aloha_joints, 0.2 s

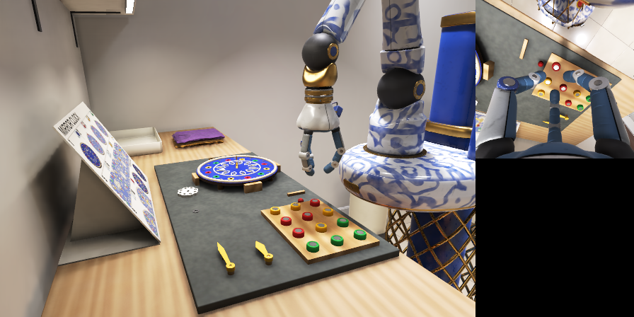R joints -10 6 3 136 -1 38 -74, 352 65 938, 0 0 -100, 5 100 0, 33, tips 0 -25 147, 21 12 146, -21 12 146. Torso joints 532. Base. Camera 741 656 1176, -30 -91 -29, -94 33 -4
[-0.173, 0.112, 0.049, 2.373, -0.011, 0.661, -1.293, 0.23, 0.000, -0.025, 0.147, 0.021, 0.012, 0.146, -0.021, 0.012, 0.146, 0.532, 0.000, 0.000, 0.000]

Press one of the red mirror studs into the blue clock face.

[-0.194, 0.223, 0.056, 2.399, -0.022, 0.515, -1.248, 0.23, 0.000, -0.025, 0.147, 0.021, 0.012, 0.146, -0.021, 0.012, 0.146, 0.532, 0.000, 0.000, 0.000]
